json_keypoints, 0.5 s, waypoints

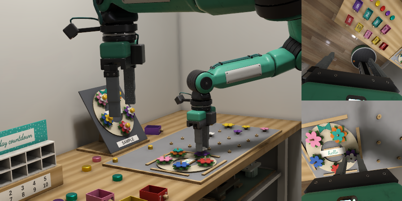R 372 -251 52, 0 0 -100, -40 -92 0, 32. L 467 363 310, 0 0 -100, 0 -100 0, 110. Base. Camera 236 1246 483, 19 -96 -18, -98 -19 -4
{"right": {"points": [372.2, -250.4, 172.0, 382.1, -226.9, 51.9, 361.3, -274.3, 52.1]}, "left": {"points": [467.0, 362.9, 430.1, 466.8, 297.7, 310.2, 466.8, 427.7, 310.0]}, "base": [0.0, 0.0, 0.000]}

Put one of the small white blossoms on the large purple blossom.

{"right": {"points": [371.5, -251.2, 162.2, 380.9, -228.9, 42.2, 361.6, -273.6, 42.2]}, "left": {"points": [466.8, 362.4, 430.1, 466.7, 297.5, 310.0, 466.7, 427.5, 310.2]}, "base": [0.1, 0.2, 0.000]}
